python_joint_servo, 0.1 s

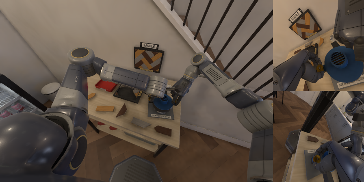R joints 14 86 -78 48 113 -113 -113, 501 -89 115, 1 1 -100, -90 43 0, 21, tips 16 29 124, 24 64 125, 6 66 125, -10 42 56, -22 42 51. L joints 22 100 -95 108 62 -93 107, 468 64 116, 1 0 -100, -94 -34 -1, 21, tips 16 -28 124, 24 -64 125, 6 -64 126, -10 -43 56, -22 -42 51. Torso joints 494. Base. Head 20 47. Camera 109 26 554, 64 24 -73, 34 -94 0
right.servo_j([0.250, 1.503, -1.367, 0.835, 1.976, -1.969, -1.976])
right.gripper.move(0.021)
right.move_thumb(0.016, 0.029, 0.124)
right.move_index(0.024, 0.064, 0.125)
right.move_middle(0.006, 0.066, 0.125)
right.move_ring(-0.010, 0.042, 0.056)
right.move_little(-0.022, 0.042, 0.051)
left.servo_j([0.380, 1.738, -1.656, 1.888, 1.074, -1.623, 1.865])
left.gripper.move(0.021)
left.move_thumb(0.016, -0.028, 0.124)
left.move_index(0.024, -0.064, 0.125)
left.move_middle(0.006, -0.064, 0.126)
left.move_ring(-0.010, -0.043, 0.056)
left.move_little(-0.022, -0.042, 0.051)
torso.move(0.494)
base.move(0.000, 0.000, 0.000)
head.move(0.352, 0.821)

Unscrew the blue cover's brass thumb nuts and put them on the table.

right.servo_j([0.244, 1.504, -1.368, 0.829, 1.976, -1.969, -1.973])
right.gripper.move(0.006)
right.move_thumb(0.013, 0.044, 0.119)
right.move_index(0.023, 0.055, 0.123)
right.move_middle(0.005, 0.057, 0.122)
right.move_ring(-0.010, 0.043, 0.056)
left.servo_j([0.382, 1.739, -1.655, 1.889, 1.076, -1.622, 1.860])
left.gripper.move(0.006)
left.move_thumb(0.017, -0.045, 0.120)
left.move_index(0.022, -0.057, 0.123)
left.move_middle(0.006, -0.055, 0.122)
left.move_little(-0.021, -0.042, 0.051)
head.move(0.350, 0.821)
